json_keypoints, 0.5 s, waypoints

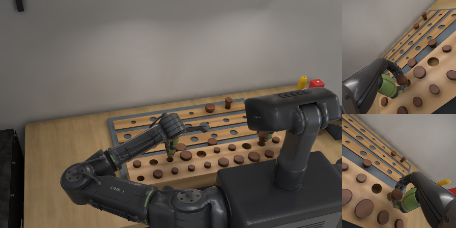R 438 -198 128, 3 0 -100, 100 -1 3, 30, tips 15 24 124, 24 68 125, 7 69 125, -11 42 56, -22 42 51. L 441 151 129, 3 0 -100, -99 15 -3, 24, tips 15 -26 124, 24 -67 125, 6 -65 124, -10 -43 56, -22 -42 51. Base. Camera -486 434 1035, 75 -23 -61, -27 -96 3
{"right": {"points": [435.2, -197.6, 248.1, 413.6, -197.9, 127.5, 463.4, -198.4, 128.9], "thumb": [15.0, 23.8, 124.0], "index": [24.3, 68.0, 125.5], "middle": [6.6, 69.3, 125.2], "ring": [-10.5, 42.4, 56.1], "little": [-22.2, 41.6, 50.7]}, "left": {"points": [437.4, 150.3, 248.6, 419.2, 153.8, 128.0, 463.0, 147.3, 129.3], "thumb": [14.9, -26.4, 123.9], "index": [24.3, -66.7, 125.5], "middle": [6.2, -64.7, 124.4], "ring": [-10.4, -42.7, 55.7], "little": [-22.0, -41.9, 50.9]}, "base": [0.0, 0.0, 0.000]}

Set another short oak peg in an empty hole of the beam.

{"right": {"points": [436.7, -197.0, 229.5, 423.0, -197.3, 109.1, 457.3, -197.6, 110.1], "thumb": [19.0, 51.4, 115.5], "index": [22.3, 53.5, 121.4], "middle": [5.5, 55.7, 120.1], "ring": [-10.8, 42.6, 55.9], "little": [-21.8, 41.5, 50.6]}, "left": {"points": [439.0, 155.5, 227.9, 427.8, 155.0, 107.5, 456.2, 150.8, 108.3], "thumb": [18.9, -54.1, 114.9], "index": [21.2, -50.3, 120.5], "middle": [5.3, -54.2, 120.5], "ring": [-10.7, -43.0, 55.3], "little": [-21.4, -41.0, 51.2]}, "base": [0.1, 0.0, 0.000]}
